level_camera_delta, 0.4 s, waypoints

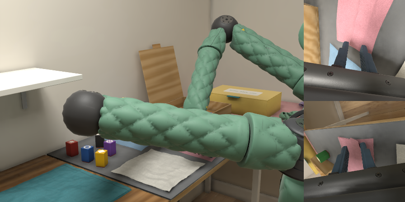R 225 531 1266, 44 72 53, -46 69 -56, 26. L 56 532 1408, 44 72 53, -46 69 -56, 26. Base. Camera 564, 0 25 97, 100 1 0

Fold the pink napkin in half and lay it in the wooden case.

R458450453458500535500 L467450443458500535500 B500500500
